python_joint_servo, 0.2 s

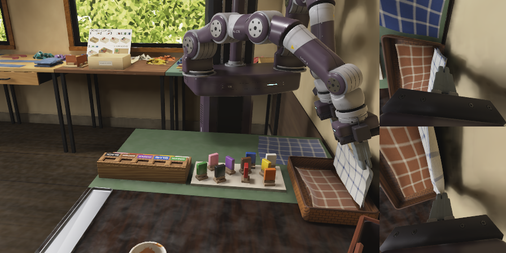R joints -24 66 8 46 17 42 31, 617 106 152, 20 31 -93, 28 89 35, 2. L joints -15 14 52 85 -39 34 30, 436 171 152, 12 34 -93, 30 88 36, 2. Torso joints 673. Base. Camera 1214 -480 525, -91 20 -36, 22 98 0
right.servo_j([-0.418, 1.150, 0.143, 0.809, 0.301, 0.741, 0.544])
right.gripper.move(0.002)
left.servo_j([-0.264, 0.245, 0.910, 1.476, -0.689, 0.597, 0.524])
left.gripper.move(0.002)
torso.move(0.673)
base.move(0.000, 0.000, 0.000)

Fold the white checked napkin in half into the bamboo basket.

right.servo_j([-0.417, 1.149, 0.144, 0.810, 0.302, 0.740, 0.543])
right.gripper.move(0.003)
left.servo_j([-0.264, 0.244, 0.911, 1.476, -0.690, 0.597, 0.525])
